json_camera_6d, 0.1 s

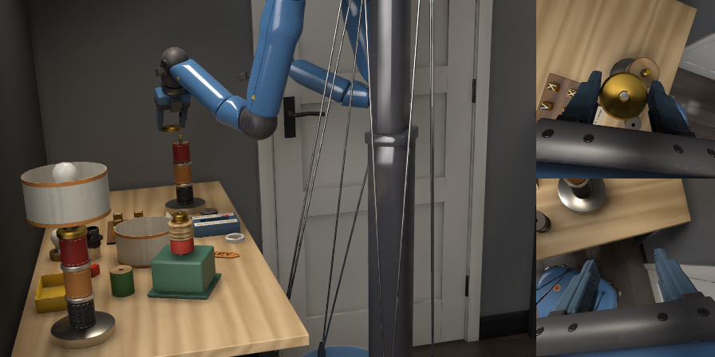R -58 -169 2208, -45 83 34, -12 -44 89, 68. L -288 -163 2079, -14 72 68, 93 -14 34, 57. Base. Camera 659, -4 -96 -26
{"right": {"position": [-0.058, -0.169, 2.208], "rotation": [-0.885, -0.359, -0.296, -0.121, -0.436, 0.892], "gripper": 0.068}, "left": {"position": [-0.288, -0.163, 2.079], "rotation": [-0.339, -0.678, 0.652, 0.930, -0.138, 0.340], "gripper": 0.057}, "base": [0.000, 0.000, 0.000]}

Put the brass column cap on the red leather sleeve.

{"right": {"position": [-0.058, -0.169, 2.210], "rotation": [-0.885, -0.359, -0.295, -0.121, -0.435, 0.892], "gripper": 0.068}, "left": {"position": [-0.279, -0.169, 2.108], "rotation": [-0.338, -0.677, 0.653, 0.930, -0.137, 0.340], "gripper": 0.047}, "base": [0.000, 0.000, 0.000]}
